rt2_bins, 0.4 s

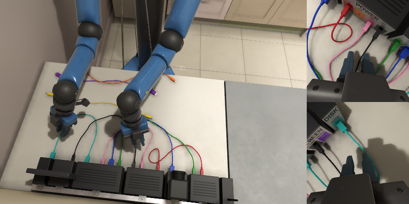R 655 -266 66, 40 -26 -88, -55 -84 0, 21. L 667 46 66, 39 18 -90, 42 -91 0, 21. Base. Camera 847 99 888, -41 -2 -91, -11 99 3

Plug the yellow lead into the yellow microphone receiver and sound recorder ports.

0 93 104 128 127 124 71 198 99 132 127 127 129 169 198 128 128 128
